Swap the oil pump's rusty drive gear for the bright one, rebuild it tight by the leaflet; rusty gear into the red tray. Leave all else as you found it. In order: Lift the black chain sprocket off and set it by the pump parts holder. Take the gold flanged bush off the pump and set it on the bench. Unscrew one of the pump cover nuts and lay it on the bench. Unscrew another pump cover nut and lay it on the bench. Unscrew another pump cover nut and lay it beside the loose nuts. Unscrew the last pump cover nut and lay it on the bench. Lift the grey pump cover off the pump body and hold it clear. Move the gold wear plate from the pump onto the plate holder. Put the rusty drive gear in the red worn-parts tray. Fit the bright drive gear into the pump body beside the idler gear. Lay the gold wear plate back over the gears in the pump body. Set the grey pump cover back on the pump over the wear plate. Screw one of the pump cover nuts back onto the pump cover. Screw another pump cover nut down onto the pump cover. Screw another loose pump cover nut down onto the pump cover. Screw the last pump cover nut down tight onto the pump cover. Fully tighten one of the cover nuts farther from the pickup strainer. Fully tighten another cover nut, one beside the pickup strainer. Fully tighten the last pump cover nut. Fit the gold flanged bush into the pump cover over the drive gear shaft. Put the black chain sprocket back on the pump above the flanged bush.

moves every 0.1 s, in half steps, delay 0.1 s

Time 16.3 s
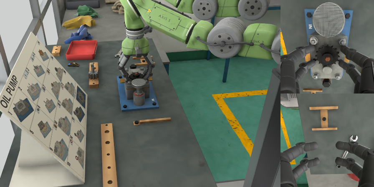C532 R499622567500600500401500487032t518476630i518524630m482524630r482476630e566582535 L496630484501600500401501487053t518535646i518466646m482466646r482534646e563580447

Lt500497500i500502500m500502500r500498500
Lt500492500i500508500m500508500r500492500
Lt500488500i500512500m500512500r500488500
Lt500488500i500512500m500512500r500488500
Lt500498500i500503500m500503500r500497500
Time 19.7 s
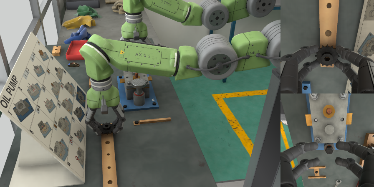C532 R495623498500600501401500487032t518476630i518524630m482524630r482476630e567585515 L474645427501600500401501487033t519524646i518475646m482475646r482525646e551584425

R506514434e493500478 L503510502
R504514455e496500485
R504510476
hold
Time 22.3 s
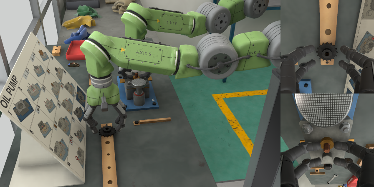C532 R495632489496595530401500487023t518481631i518520631m482519630r482481630e565585506 L474638427500600500401500487053t519535646i518466646m482465646r482535646e551582425

Ri500499500m500495500r500505500 L502438501
Ri500501500m500495500r500505500 L502448501
Rm500495500r500505500 L503468499
Rm500495500r500505500 L503488499
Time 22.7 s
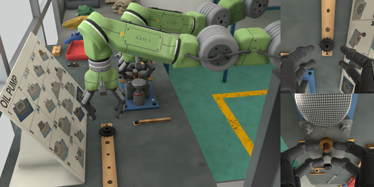C532 R495632489496595530401500487025t518478631i518519631m482514630r482486630e565585506 L473628427500600500401500487053t519535646i518466646m482465646r482535646e550577425

Rm500495500r500505500 Le496516499
Rm500495500r500505500 Le496518499
Rm500495500r500505500
Rm500495500r500505500
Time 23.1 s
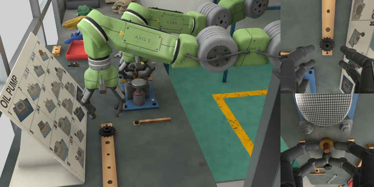C532 R495632489496595530401500487026t518478631i518520631m482508631r482492631e565585506 L474627427500600500401501487053t519535646i518466646m482465646r482535646e550578425

Rt500506499i500496498m500497498r500503498
Rt500504500i500498500m500499500r500501500 Lt500496500i500504500m500504500r500496500
R503496499t500508500i500495500m500497500r500503500 Lt500490500i500510500m500510500r500490500
R503490499t500503499i500497499m500497498r500503498 Lt500488500i500512500m500512500r500489500
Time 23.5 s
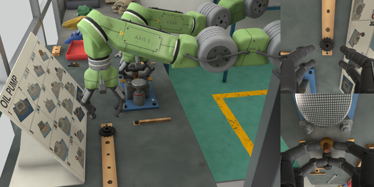C532 R495632489496595530401500487021t518481631i518519631m482507631r482493631e565585506 L474627427501600500401501487046t519531646i518469646m482468646r482532646e550578425

R502484501t500506497i500492496m500492495r500508495 Lt500488500i500512500m500512500r500489500
R502476501i500492495 L502498504499498502500t500490500i500511500m500511500r500489500
R502468501 L505496513499494502500t500498499i500503499m500503499r500497499
R501460503t500507497i500490495m500490495r500510495 L511492527500488500500t500499500i500501500m500500501r500500501
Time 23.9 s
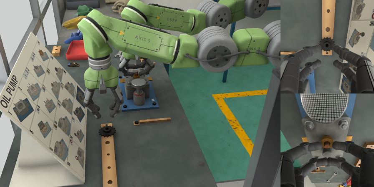C532 R495627488496595530401500487019t518483631i518517630m482506630r482494630e565582506 L474627428500600500401500485021t519518646i518481646m482481646r482520646e550578426

R500456507 L516486544500480500500t500498500i500503500m500503500r500497500
R496458517t500508496i500489495m500489494r500511494 L516480562500472500500t500496499i500505499m500505499r500495499
R491468535t500509495i500488494m500488493r500512493 L521478577500466500500t500500501i500500501m500501500r500499500
R482482555 L523478583500462500500t500501500i500499500m500501500r500499500
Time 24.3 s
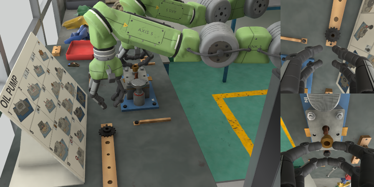C532 R494619492496595529401500487018t518483631i518517631m482506631r482494631e564577507 L477624440500600500406500466016t519516646i518484646m482484646r482517646e553576431

R474496574t500510495i500486493m500487492r500513492 L525476587501462498500t500496499i500506498m500506498r500494498
R469504588 L525480587501466498500t500499500i500501500m500500501r500500501
R468510594 L524484586500472500500t500499500i500503500m500502500r500498500
R467516591e490508515 L525492585500478500500t500495498i500508497m500508497r500492497e505494535
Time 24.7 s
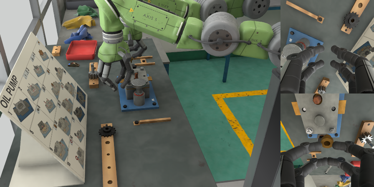C532 R487620510497596529401500487018t518483631i518518631m482506631r482494631e562579512 L482620458500600499417500444014t519516646i518485646m482485646r482516646e555572438

R468524587 L524498582503488499500t500500501i500500501m500501500r500499500
R467534584 L523506576503494499500i500497501m500498501r500501501
R466544579 L521516562
R469552571 L516522544
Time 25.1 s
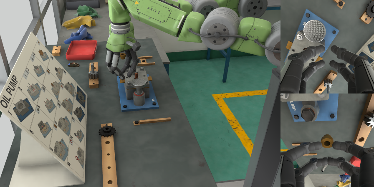C532 R481626526497596529401501487018t518483632i518518631m482506631r482494631e559581516 L486621473500600500421500439013t519515647i518486646m482486646r482514646e556572444

R474558557 L510524524
R482564541 L505520511
R492562523
R498550511 L504500498
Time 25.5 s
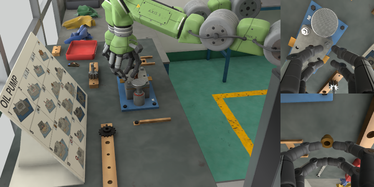C532 R475639538497596529401501487018t518483632i518518631m482506631r482494631e554587521 L487626478500600500421500439016t519516647i518484646m482485647r482515646e557574446

R502536501
R502520497t500506496i500491496m500492495r500508495
R502508497t500501499i500498499m500498499r500502499
R504504498t500499500i500501500m500501500r500499500
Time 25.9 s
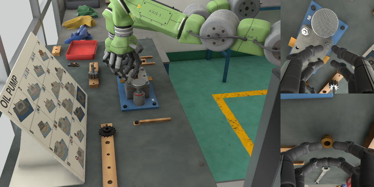C532 R475646539496595530401500487019t518483631i518518631m482506631r482494631e554591521 L487625478500600500421500439016t519516647i518484646m482485647r482515646e557574446

Rt500498501i500502500m500502500r500498500
Rt500497501i500502500m500502500r500498500
Rt500496500i500503500m500502499r500498499
Rt500493500i500508500m500510500r500490500
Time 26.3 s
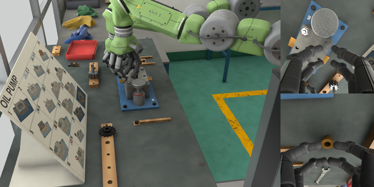C532 R475646539496596529401500487023t518481632i518520631m482508631r482492631e555591521 L487625478500600500421500439016t519516647i518484646m482485647r482515646e557574446

Rt500492499i500511500m500516500r500484500
Rt500496500i500508500
Rt500500499i500502500
Ri500498500
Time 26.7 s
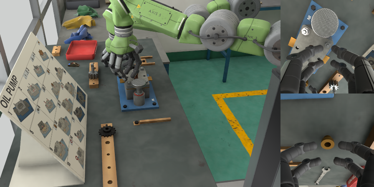C532 R475646539496595529401500487039t518474631i518529631m482523631r482477631e555591521 L487625478500600500421500439016t519516647i518484646m482485647r482515646e557574446

Ri500496500
Ri500496500
hold
hold
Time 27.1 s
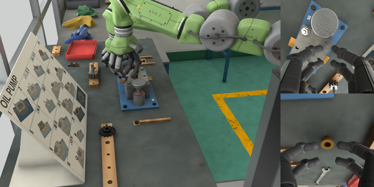C532 R475646539496595529401500487033t518476630i518524631m482524631r482476631e555591521 L487625478500600500421500439016t519516647i518484646m482485647r482515646e557574446

hold
hold
R502498497
R503498495
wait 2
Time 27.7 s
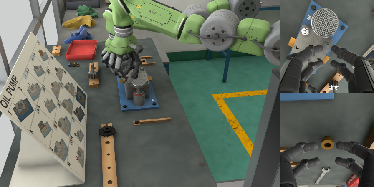C532 R475646538496595530401500487033t518476630i518524631m482524631r482476631e555591521 L487625478500600500421500439016t519516647i518484646m482485647r482515646e557574446

hold
R501492498 L504502498
R503484499t500497501i500503500m500503500r500497500 L504508498
R508472506493500500500t500492501i500509501m500509501r500491501 L503514499
R515462513487500498500t500489506i500514508m500514508r500486508 L501516498
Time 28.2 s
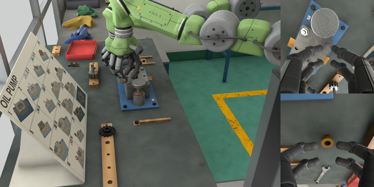C532 R475644538496596529401500487035t518474631i518525631m482525631r482475631e555591521 L487627478500600500421500439016t519516647i518484646m482485647r482515646e557574446

R524450526478500497500t500486512i500517515m500517515r500483515 L504512498
R531442536472500495500t500483514i500514512m500514512r500486512 L504510498t500496500i500502500m500503500r500497500
R540442549469500496500t500482510i500516508m500516508r500484508 L504506498t500494500i500505500m500505500r500495500
R544450556472500495500t500482505i500518503m500518503r500482503
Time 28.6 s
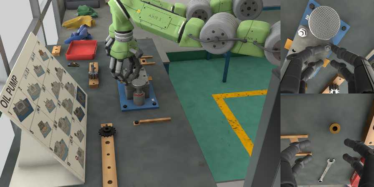C532 R481632546498600509401499487077t518453645i518546645m482546645r482454645e558585528 L487630478500600500421500439012t519513647i518485646m482486647r482514647e557576446

R548462561482500495500t500481501i500520501m500520501r500480501 Lt500500499i500505500m500505500r500495500
R549470567491500496500t500480500i500520500m500520500r500480500 Li500500499m500505500r500495500
R551474568t500487500i500515500m500516500r500484500 L503500499500500500500i500500499m500505500r500495500
R548478564 Li500499500m500505500r500495500
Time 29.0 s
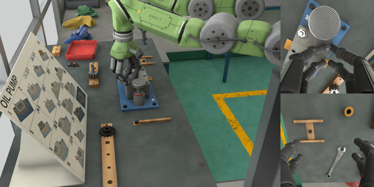C532 R490626558499600500401499487120t518432647i518568646m482568647r482432647e561582533 L487630478500600500421500439011t519514647i518487646m482491647r482509647e557576446

R541482554t500495499m500503500 Lt500493498i500509497m500508496r500493496
R531486543t500497499i500501500 Lt500483492i500524488m500522487r500478487
R518492524t500498500 Lt500473486i500536478m500534476r500466476
R507496507 Lt500472484i500537476m500535474r500465474
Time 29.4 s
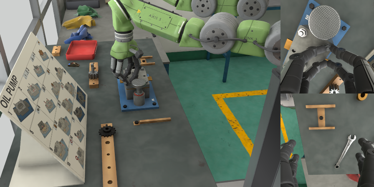C532 R497623569500600500401500487126t518426646i518574646m482574647r482425647e565579536 L487629479500600500421500439000t519507644i518493644m482495645r482505645e557576446

Lt500481489i500531480m500532477r500467477
Lt500480488i500532479m500533476r500467476
Lt500479487i500533477m500534475r500466475
hold
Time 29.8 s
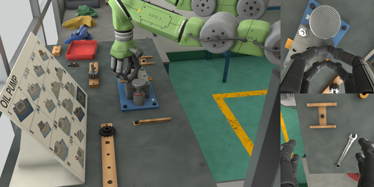C532 R497623569500600500401500487126t518426647i518574646m482574647r482425647e565579536 L487629479500600500421500439000t519507644i518493644m482495645r482505645e557576447

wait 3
L500504493500474500500
L497504491500450500500
L496504488500438500500
R502498497 L499504487500436500500
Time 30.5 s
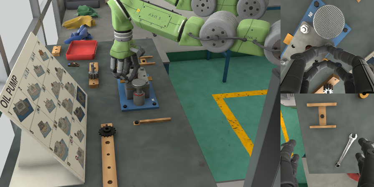C532 R497623569500600500401500487126t518426647i518574646m482574647r482425647e565579536 L486629478500600500433500426000t519507644i518493644m482495645r482505645e557575446

L499504487500436500500
L502504487500436500500
L502504487500436500500
L503504488500440500500i500533478m500533476r500467476
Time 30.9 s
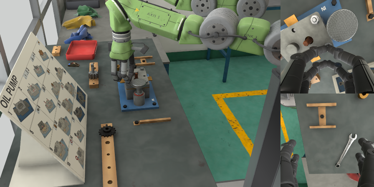C532 R497623569500600500401500487126t518426647i518574646m482574647r482425647e565579536 L485629476500600500479500402000t519507644i518493644m482495645r482505645e556572445

L506502492500462500500t500485492i500525486m500525484r500475484
L506500494t500497499i500508497m500506496r500494496
L507498497500500500500t500506502i500494502m500492501r500508501
L506496499500510500500t500508502i500492502m500491501r500509501
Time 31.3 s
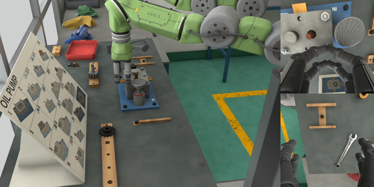C532 R497623569500600500401500487126t518426647i518574646m482574647r482425647e565579536 L485629475500600500501500400000t519507644i518493645m482494645r482506645e557571445

R504498498 L507496504500546500500t500509503i500490503m500492502r500508502
L506496509500582500500i500496501m500496501r500503501
L507498512500598500500t500500501
L508498513500602500500t500497500i500504500m500502500r500498500
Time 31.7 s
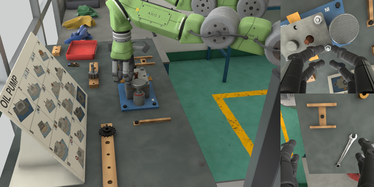C532 R497623569500600500401500487126t518426647i518574646m482574647r482425647e565579536 L486629476500600500469500405015t519516647i518485647m482487646r482513646e557572445

L512500511500602500500t500494499i500505500m500504500r500496500
L514500507499594502500t500494499i500505500m500504500r500496500
L512500503502560501500t500494500i500506500m500505500r500496500
L508500498500524500500t500495500i500501500m500505500r500495500
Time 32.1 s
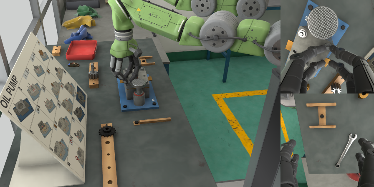C532 R497623569500600500401500487126t518426647i518574646m482574647r482425647e565579536 L488629479500600500411500454005t519510646i518489647m482490646r482510646e558576446

Lt500501500m500505500
Lt500498499i500503499m500501500r500499500
Lt500493497i500511496m500507496r500493496
L501500498500496500500m500507496
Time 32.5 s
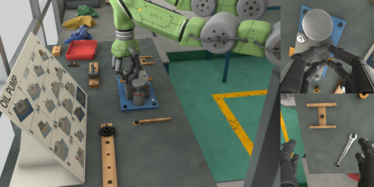C532 R497623569500600500401500487126t518426647i518574646m482574647r482425647e565579536 L488629479500600500409500459003t519510647i518491647m482493647r482507647e558576447

L501500498500488500500
L497502493502454501500t500495498i500510496m500507497r500493497e494502498
L492502490502418501500t500494497i500511495m500509496r500491496
L490502486500400500500m500508496r500492496
